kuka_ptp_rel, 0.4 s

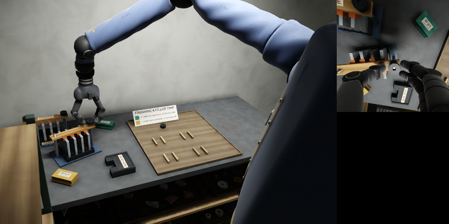R joints 109 19 -140 75 -50 28 -92, 942 -217 1000, 0 1 -100, -48 -88 -1, 35, tips 0 -30 177, 15 28 178, -15 28 178. Torso joints 817. Camera 97 611 1654, 41 -78 -46, -87 -49 5

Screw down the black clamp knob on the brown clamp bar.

PTP_REL {A1 2.11, A2 -2.37, A3 -6.05, A4 1.26, A5 6.47, A6 2.36, A7 -38.57}
GRIP(35.2)
